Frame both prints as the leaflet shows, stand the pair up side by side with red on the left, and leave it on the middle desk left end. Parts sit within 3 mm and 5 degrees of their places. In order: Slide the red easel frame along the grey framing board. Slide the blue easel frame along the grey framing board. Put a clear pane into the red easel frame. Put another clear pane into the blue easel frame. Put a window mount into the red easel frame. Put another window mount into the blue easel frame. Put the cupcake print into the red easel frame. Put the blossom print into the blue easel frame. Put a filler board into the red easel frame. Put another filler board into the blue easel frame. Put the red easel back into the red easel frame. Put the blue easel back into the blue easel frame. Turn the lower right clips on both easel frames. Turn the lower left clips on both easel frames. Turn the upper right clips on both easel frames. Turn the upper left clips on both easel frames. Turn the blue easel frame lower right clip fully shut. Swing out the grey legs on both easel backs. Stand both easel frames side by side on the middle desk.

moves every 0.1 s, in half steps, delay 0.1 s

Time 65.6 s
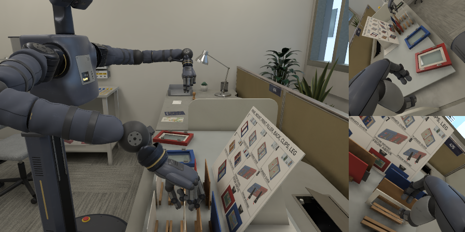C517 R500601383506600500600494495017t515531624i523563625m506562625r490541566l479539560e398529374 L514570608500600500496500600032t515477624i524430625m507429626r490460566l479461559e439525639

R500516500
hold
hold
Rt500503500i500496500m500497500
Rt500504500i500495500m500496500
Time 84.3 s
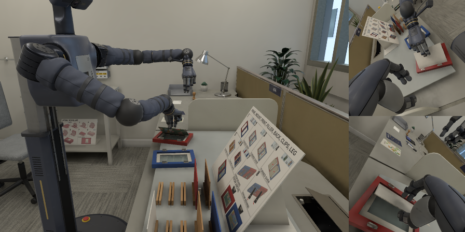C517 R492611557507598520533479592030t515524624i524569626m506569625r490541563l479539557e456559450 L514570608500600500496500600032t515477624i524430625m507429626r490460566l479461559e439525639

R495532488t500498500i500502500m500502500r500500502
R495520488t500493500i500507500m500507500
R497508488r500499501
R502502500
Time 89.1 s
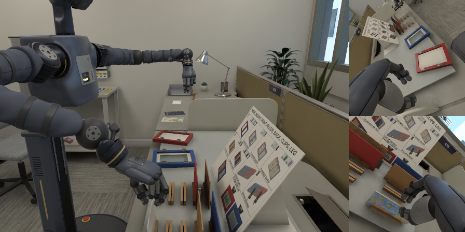C517 R479597384510600500599490495012t515535624i524563625m506562625r490540566l478539559e378518373 L514570608500600500496500600032t515477624i524430625m507429626r490460566l479461559e439525639

Rt499492502r500500501
R500502502l500500501
R502518502m500501500
R502532500
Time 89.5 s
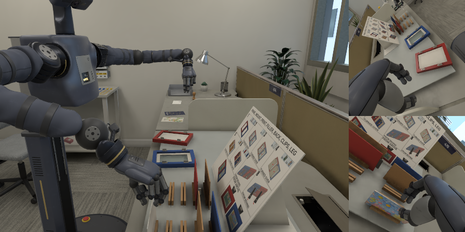C517 R479597384510600500599490496016t515531624i524562625m506562625r490540566l479539559e378518373 L514570608500600500496500600032t515477624i524430625m507429626r490460566l479461559e439525639

R502536500
R500532500498502500500
R500520500
R500506500500500500500
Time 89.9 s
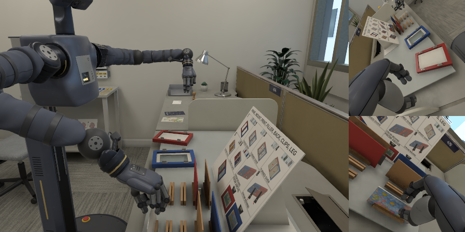C517 R479604384510600499599490495017t515531624i524562625m506563625r490540566l479539560e380521373 L514570608500600500496500600032t515477624i524430625m507429626r490460566l479461559e439525639

hold
Rt500505500i500497500m500496500
Ri500496500
Rt500505500m500495500
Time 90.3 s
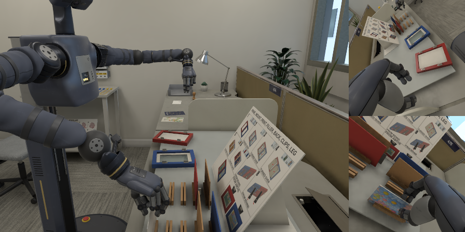C517 R479605384510600499599490495016t515531624i524562625m506562625r490540566l479539560e381521373 L514570608500600500496500600032t515477624i524430625m507429626r490460566l479461559e439525639

Rt500505500i500496500m500495500
Rt500505500i500496500m500495500
Rt500505500i500496500m500495500
Rt500505500i500496500m500495500
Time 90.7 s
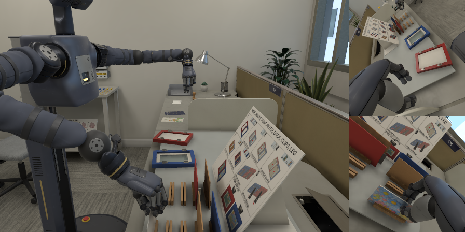C517 R479605384510600499599490495004t515538625i524557625m506556625r490540566l479539560e381521373 L514570608500600500496500600032t515477624i524430625m507429626r490460566l479461559e439525639

Ri500496500m500496500
Rt500502499m500499499
Rt501510497i499498499m499496498r500500499l500500499
Rt502517493i498495497m499493496r500500497l500500497
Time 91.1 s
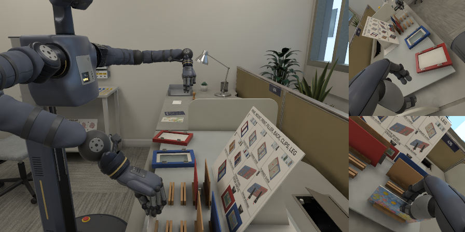C517 R479605384510600499599490495000t515539625i524553626m507553626r490540566l479539560e381521373 L514570608500600500496500600032t515477624i524430625m507429626r490460566l479461559e439525639

Rt502522491i498492496m499490495l501500497
R500496500r500500497
R500474500t502519492m499489494r500500497l501501497
R500450502
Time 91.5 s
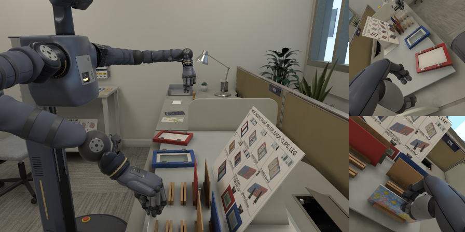C517 R479605384510600499599490495000t515542624i524554625m506554626r490540563l479539557e381521373 L514570608500600500496500600032t515477624i524430625m507429626r490460566l479461559e439525639

R502448520500492500500r500500497
R506462546500482500500m500490495r500500497l500500498
R510478569498472498500
R511492587498466498500
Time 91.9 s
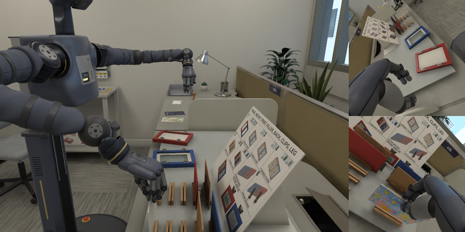C517 R480595389510600500600490501000t515542624i524554625m506553625r490540560l479540554e379518373 L514570608500600500496500600032t515477624i524430625m507429626r490460566l479461559e439525639

R512496595500462498500r500501498l500501498
R512496599500460498500
R512496597500462498500e536528501
R512496597500462498500r499501499l500501499e542526503
